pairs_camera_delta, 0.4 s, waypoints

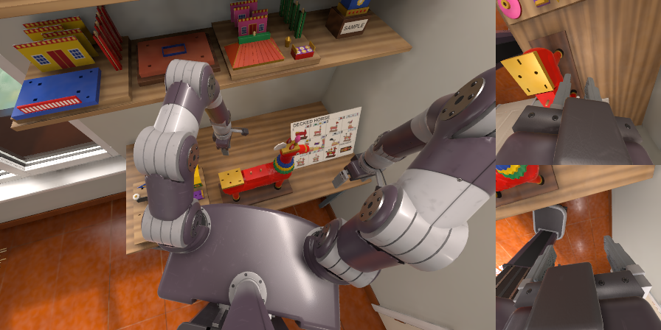R 361 54 673, 1 45 89, 97 -21 10, 94. L -99 -71 879, 0 45 89, 14 -88 45, 29. Base. Camera 1051, 0 -46 -89

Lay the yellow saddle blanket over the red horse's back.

R: position x=+0 y=+0 z=+0 | L: position x=-1 y=+0 z=+0 | base forward=-18 left=+12 turn_left=+11.8
